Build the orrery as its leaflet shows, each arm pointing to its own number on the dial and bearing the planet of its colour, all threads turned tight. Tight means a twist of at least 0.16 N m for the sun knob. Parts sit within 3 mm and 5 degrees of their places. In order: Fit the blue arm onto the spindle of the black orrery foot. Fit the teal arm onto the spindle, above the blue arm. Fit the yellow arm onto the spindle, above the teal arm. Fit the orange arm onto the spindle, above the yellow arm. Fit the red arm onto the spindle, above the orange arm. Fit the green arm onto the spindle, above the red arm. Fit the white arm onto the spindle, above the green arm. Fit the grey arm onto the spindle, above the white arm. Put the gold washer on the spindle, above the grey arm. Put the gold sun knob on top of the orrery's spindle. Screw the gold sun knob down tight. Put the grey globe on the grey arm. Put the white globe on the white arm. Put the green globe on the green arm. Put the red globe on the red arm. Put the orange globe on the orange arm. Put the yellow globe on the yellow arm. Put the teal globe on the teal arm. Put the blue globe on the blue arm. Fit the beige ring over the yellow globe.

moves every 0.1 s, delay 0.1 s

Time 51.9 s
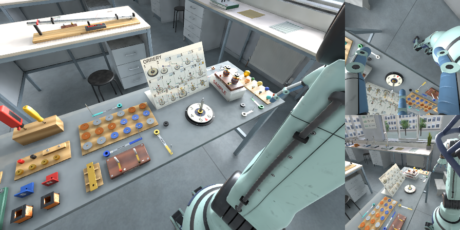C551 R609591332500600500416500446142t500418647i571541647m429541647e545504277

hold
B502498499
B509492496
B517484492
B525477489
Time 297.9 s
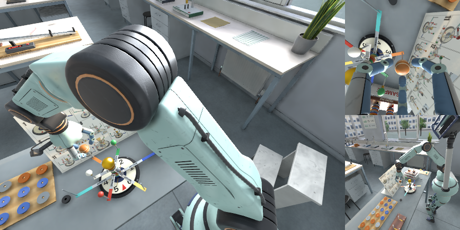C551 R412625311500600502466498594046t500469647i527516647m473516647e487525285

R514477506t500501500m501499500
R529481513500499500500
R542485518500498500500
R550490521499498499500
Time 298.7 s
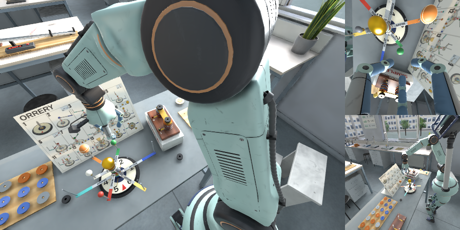C551 R444615325500600501464499593044t500470647i526515647m474515647e508512285

R554502523500501499500
R553503523500502499500
R554504523500503499500
R553505523500504499500
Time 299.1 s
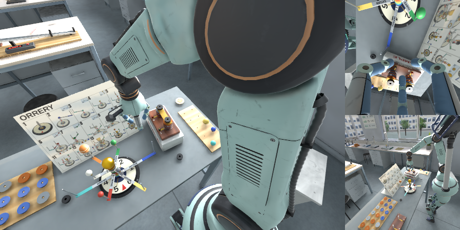C551 R468616335500600501465499594044t500470647i526515647m474515647e520508283

R553506523500504499500
R553508523500504499500
R554509523500505499500
R553510523500505499500
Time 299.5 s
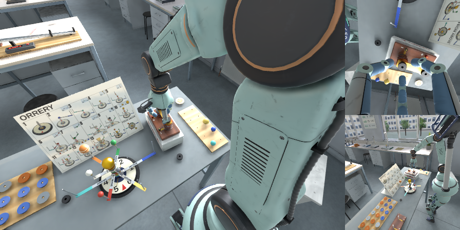C551 R491619345499600500471500596044t500470647i526515647m474515647e527507282

R552512523500505499500
R552514523500505499500
R552516523500505499500
R551519522500505499500
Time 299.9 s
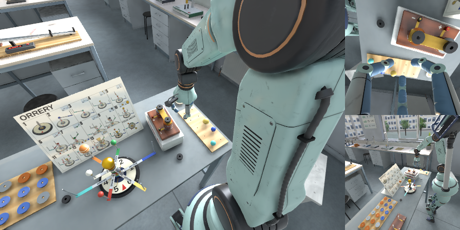C551 R517625356499600500479500598044t500470647i526515647m474515647e531508289

R550522523500504499500
R547525522500503499500
R545530521501503499500
R537535516501503499500
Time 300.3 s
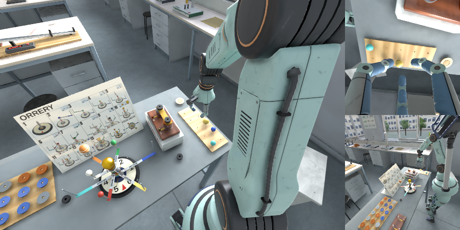C551 R535634364499600499484501599044t500470647i526515647m474515647e535511299

R529538513
R517532508
R507524504
R502513501
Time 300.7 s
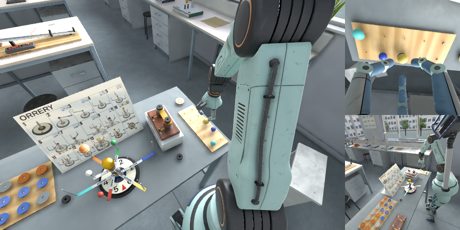C551 R546648369500600500486500599044t500470647i526515647m474515647e539519311

hold
hold
hold
R499507500
R499515500
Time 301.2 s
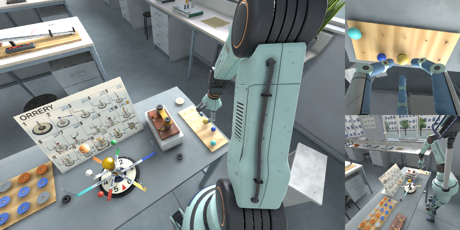C551 R546650369500600500486500599044t500470647i526515647m474515647e539520314

R500519500
R500518500
R500515500
R500511500
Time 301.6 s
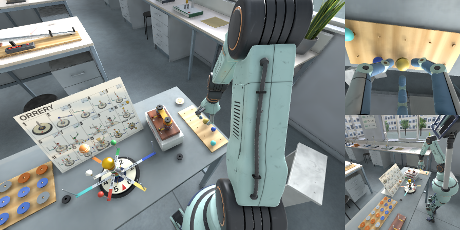C551 R546658369500600500486500599044t500470647i526515647m474515647e540524319

hold
R500501500
Rt500505500i495497500m505498500
hold
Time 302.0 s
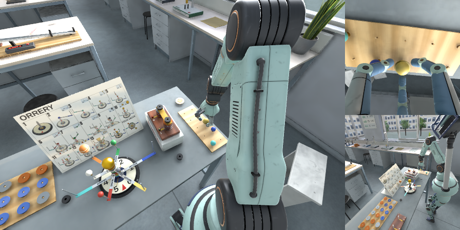C551 R546660369500600500486500599044t500470647i526515647m474515647e540525320

Rt500505500i495497500m505497500
Rt500505500i495497500m505497500
Rt500501500i499500500m502499500
Rt500503499i495497498m505497498
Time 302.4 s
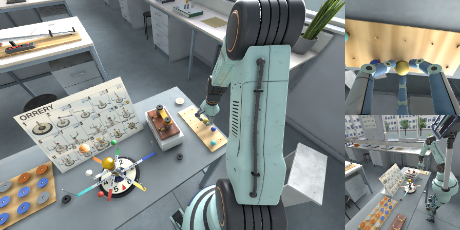C551 R546660369500600500486500599033t500475647i522512647m478512647e540525320

R500501500t500506497i491495495m509495495
Rt500507497i490494495
Rt500505498i493496497m506497497
Rm504498499
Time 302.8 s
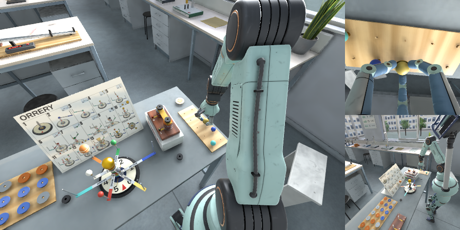C551 R546660369500600500486500599025t500478645i517510645m483510644e540525320

R500501500m503498499
R500498500
R500493500m504498499
R500485500i496498499
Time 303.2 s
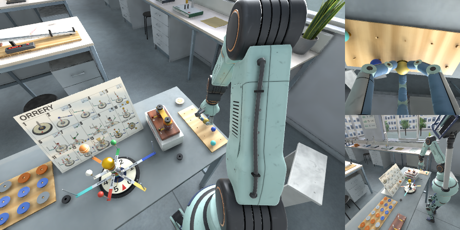C551 R546659369500600500486500599025t500478645i517510645m483510645e540525320

R500481500t500503499
R500482500m504497498
R500485500
R500492500
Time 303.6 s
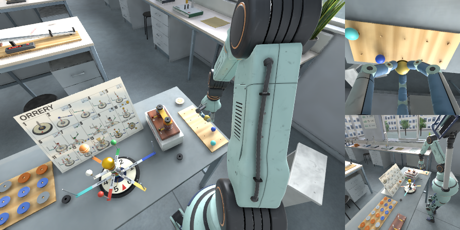C551 R546651369500600500486500599024t500479645i517510645m483510645e539520314

R500498500
hold
hold
R496491495500502500500
R491483490500504500500
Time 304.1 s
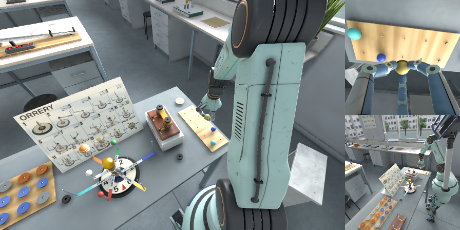C551 R546650369500600500487500599024t500479645i517510645m483510645e539520314

R485479481500506500500
R479479475500508500500
R475480471500509500500
R474483470499509500500
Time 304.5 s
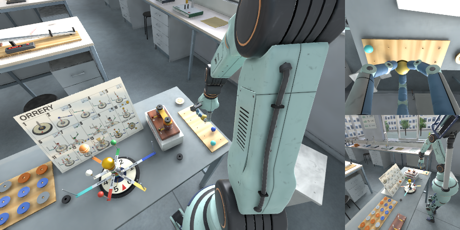C551 R538641360500600501497499600024t500479645i517510645m483510645e536514303

R475486469499509500500
R474486469500509500500
R473487468500508501500
R473488467499507501500
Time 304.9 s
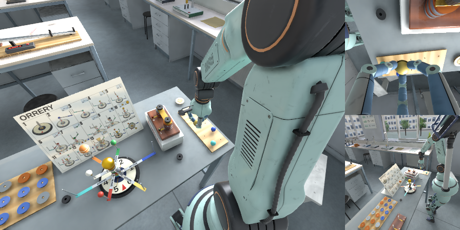C551 R525634344501600501512499599024t500479645i517510645m483510645e533507285

R474489469499506500500
R473489469500505500500
R473489468500505501500
R474490468499504501500
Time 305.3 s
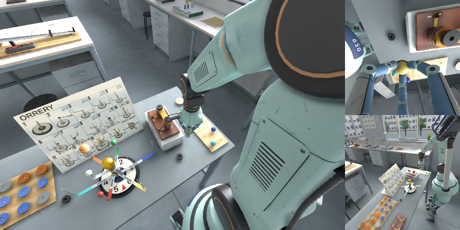C551 R515629332501600501519499598024t500479645i517510645m483510645e533504275

R473490468499503501500
R472491469499503501500
R472491468
R472491468499501501500
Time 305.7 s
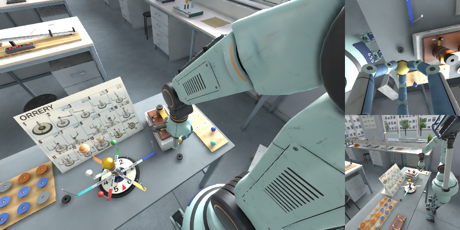C551 R503625318501600501524499597024t500479645i517510645m483510645e537503266

R473492468
R472493468
R472493469500500501500
R471493468
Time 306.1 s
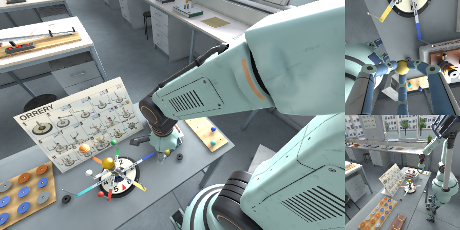C551 R491622304501600501525499597024t500479645i517510645m483510645e543503262

R471494467499501501500
R471495468
R472497468499501500500
R473499469
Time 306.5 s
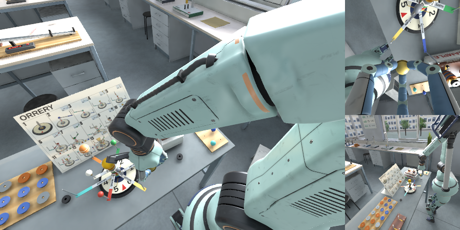C551 R477619288501600502526498596024t500479645i517510645m483510645e542503266

R478502476499501501500
R485504484499502501500
R492503491
hold
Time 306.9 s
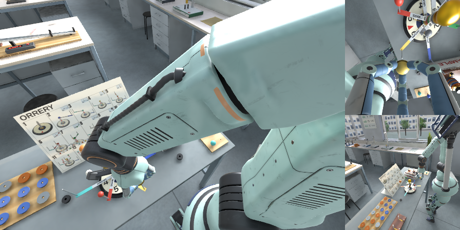C551 R471620280501600501528498596024t500479645i517510645m483510645e538503268

hold
hold
R500506501
R501511502
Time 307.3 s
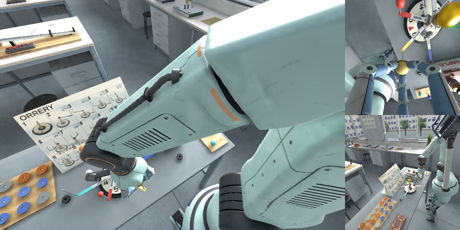C551 R471620280501600501528499596024t500479645i517510645m483510645e537503268

R501511502500500499500
R501508501
R500506500
R500505500
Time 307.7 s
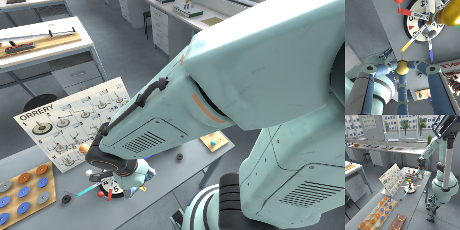C551 R471625280502600501528499596024t500479645i517510645m483510645e533503269

R500505500
R500504500
hold
hold
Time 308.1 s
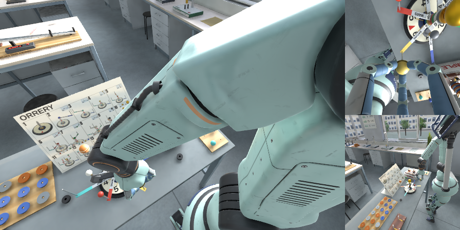C551 R471627280502600501528499596024t500479645i517510645m483510645e532503269

hold
R500502500
R499504500500500499500
Rt500501500i499499499m501499499
Rt500496501i504502501m496502501
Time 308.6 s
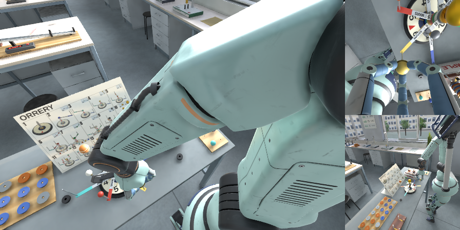C551 R471628280502600501528498596024t500479645i517510645m483510645e531504269

Rt500492501i508505501m492504501
Rt500492501i509505501m492505501
Rm494503501
Rt500499500
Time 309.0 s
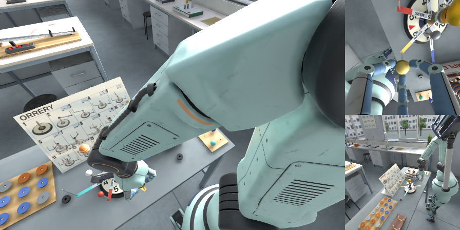C551 R471628280502600501528498596038t500472646i523513646m477513646e531504269

Ri501500500m499500500
R501498500
R501489500
R501479501m501500500
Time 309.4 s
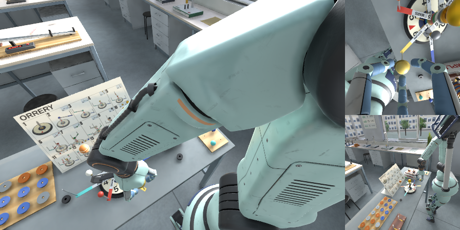C551 R471627280502600501528498596042t500471646i526515646m474514646e531504269

R504473508t500504499i495498499m505498499
R508473518501501499500t500499500i500501500m500501500
R516482533501501498500t500503499i496498499m504498499
R524494544500501498500t500499500i501500500m499500500
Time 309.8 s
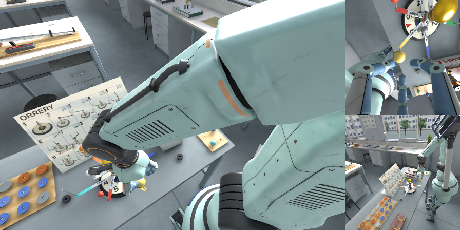C551 R473617284502600501529498596038t500473646i524514646m477514646e540503267

R530503547500501498500t500503499i496497499m504497499
R533509547501500497500t500506498i492496497m507496497
R536514544i491495497m508495497
R539518541501500497500t500498502i503502502m496502502
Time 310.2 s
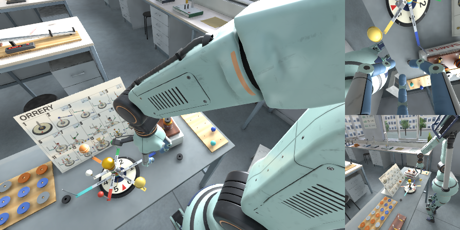C551 R487617306505600501530498596028t500476645i519511644m481511644e540503265

R542520538502499497500
R544521533502498497500t500495502
R546522529501499497500
R548524526501499497500m499501500
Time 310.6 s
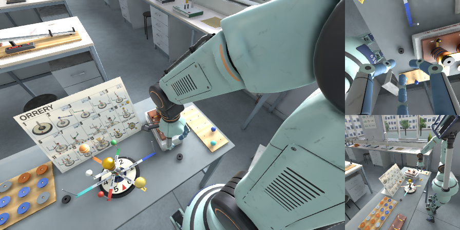C551 R503625320507600501528497596037t500473647i522513647m477513647e536503268

R549526522501499497500i501500500
R550526519501499497500
R551527515
R550527511502500497500
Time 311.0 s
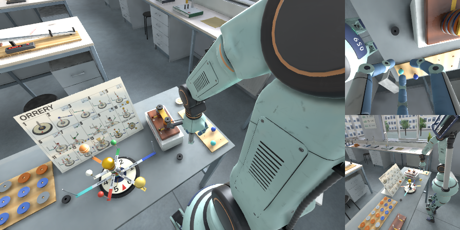C551 R524636331510599501527496596039t500472647i524513647m476514647e533505278

R547526508
R542525505501500498500
R531522503
R519517502
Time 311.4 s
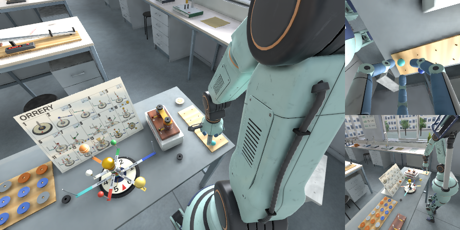C551 R547648335512599503527494596039t500472647i524513647m476514647e536509294

R509509500
hold
hold
R500500500500500499500
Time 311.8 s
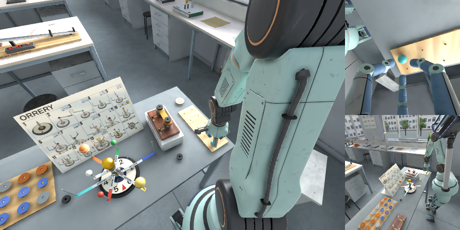C551 R550652335513599503527494596039t500472647i524513647m476514647e537510296

hold
hold
R500507500
R500515500
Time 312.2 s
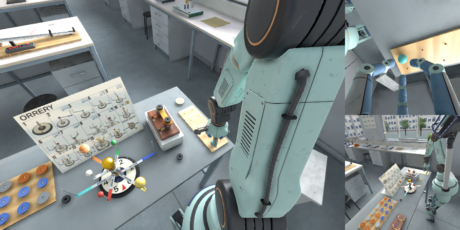C551 R550652335514599503527493596039t500472647i524513647m476514647e537510296

R500518501
R499518501
R499515500
R500510499
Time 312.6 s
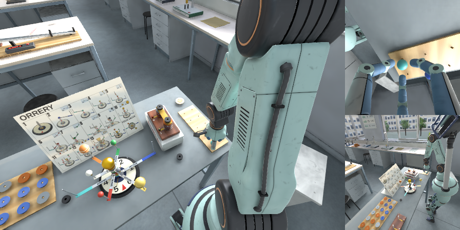C551 R550659335514599503527494596039t500472647i524513647m476514647e537514305

R500505500
hold
R500500500
Rt500505500i495497500m504497500
hold
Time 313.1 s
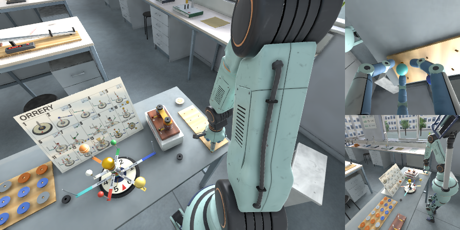C551 R550662335514599503527493596039t500472647i524513647m476514647e537516308

Rt500505500i495497500m504497500
Rt500505500i495497500m505498500
Rt500505500i495497500m505498500
Rt500505500i495497500m505498500
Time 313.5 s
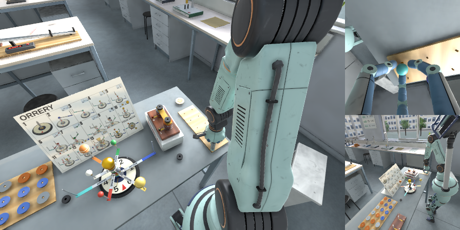C551 R550662335514599503527493596027t500478647i519510647m480511647e537516308

Rt500503500i494497500m501500500
Rt500503499i495497498m504497498
Rt500503498i495497497m505497497
hold
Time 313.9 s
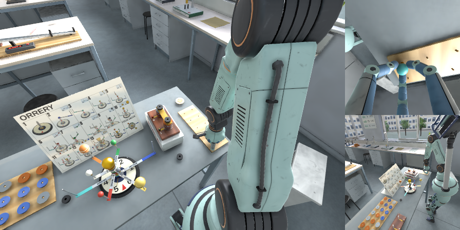C551 R550662335514599503527493596022t500481647i515509648m482510647e537516308

R500499500
R500495500
R500491500
R501486500
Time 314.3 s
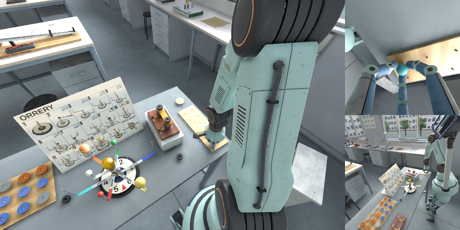C551 R550661335514599503527493596022t500481646i515509647m483510646e537515306

R500482500
R500482499
R500486499
R500492500
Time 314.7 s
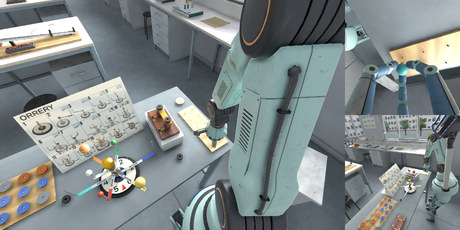C551 R550654335514599503527493596022t500481646i516509647m483510646e537511299

hold
hold
hold
R498489499
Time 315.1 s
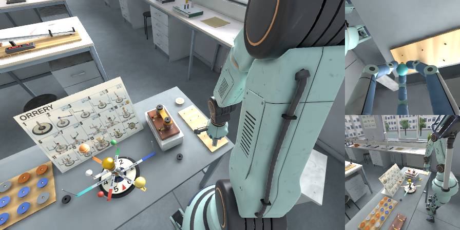C551 R550652335514599503527493596022t500481646i516509647m483510646e536510296

R494478498500499500500
R485469494500496500500
R474463489500493500500
R464464485499490500500
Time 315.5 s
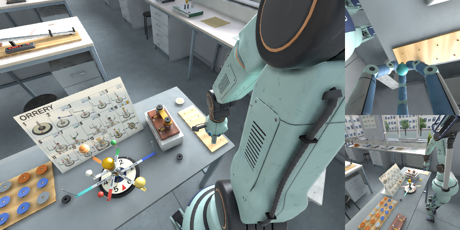C551 R545641333513599504523493597021t500481646i516508647m483510646e535507286

R456468482498488501500
R453473481498486501500
R451476480499484501500
R449479479498483501500
